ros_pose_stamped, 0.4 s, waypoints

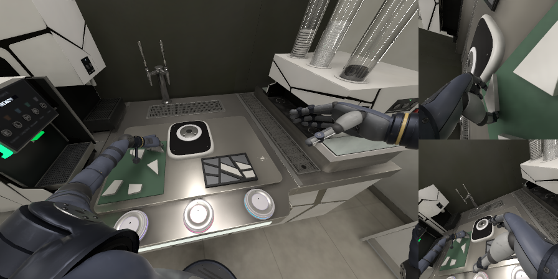R 468 -74 1383, -22 85 -47, 97 25 -2, 96, tips 15 -12 123, 21 106 124, 4 106 125, -13 107 122, -28 104 102. L 552 580 949, 37 36 -86, -71 70 0, 36, tips 14 -12 124, 15 -81 125, 7 -44 73, -9 -40 65, -21 -39 59. Camera 126 32 1596, 67 28 -69, 39 -92 0
right_pose: {position: {x: 0.4683, y: -0.0740, z: 1.3829}, orientation: {x: -0.530, y: -0.675, z: -0.310, w: 0.410}}
right_gripper: {position: 0.0960}
right_thumb: {thumb_x: 0.0150, thumb_y: -0.0120, thumb_z: 0.1231}
right_index: {index_x: 0.0211, index_y: 0.1056, index_z: 0.1242}
right_middle: {middle_x: 0.0039, middle_y: 0.1062, middle_z: 0.1253}
right_ring: {ring_x: -0.0125, ring_y: 0.1067, ring_z: 0.1216}
right_little: {little_x: -0.0281, little_y: 0.1043, little_z: 0.1022}
left_pose: {position: {x: 0.5524, y: 0.5796, z: 0.9492}, orientation: {x: -0.372, y: 0.889, z: 0.101, w: 0.248}}
left_gripper: {position: 0.0356}
left_thumb: {thumb_x: 0.0144, thumb_y: -0.0116, thumb_z: 0.1243}
left_index: {index_x: 0.0147, index_y: -0.0806, index_z: 0.1252}
left_middle: {middle_x: 0.0066, middle_y: -0.0439, middle_z: 0.0729}
left_ring: {ring_x: -0.0095, ring_y: -0.0401, ring_z: 0.0646}
left_little: {little_x: -0.0211, little_y: -0.0389, little_z: 0.0586}

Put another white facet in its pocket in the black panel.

right_pose: {position: {x: 0.4684, y: -0.0736, z: 1.3828}, orientation: {x: -0.530, y: -0.675, z: -0.310, w: 0.410}}
left_pose: {position: {x: 0.5518, y: 0.5796, z: 0.9600}, orientation: {x: -0.372, y: 0.889, z: 0.101, w: 0.248}}
left_gripper: {position: 0.0199}
left_thumb: {thumb_x: 0.0159, thumb_y: -0.0251, thumb_z: 0.1233}
left_index: {index_x: 0.0158, index_y: -0.0664, index_z: 0.1242}
left_middle: {middle_x: 0.0066, middle_y: -0.0439, middle_z: 0.0688}
left_ring: {ring_x: -0.0095, ring_y: -0.0401, ring_z: 0.0605}
left_little: {little_x: -0.0202, little_y: -0.0399, little_z: 0.0550}
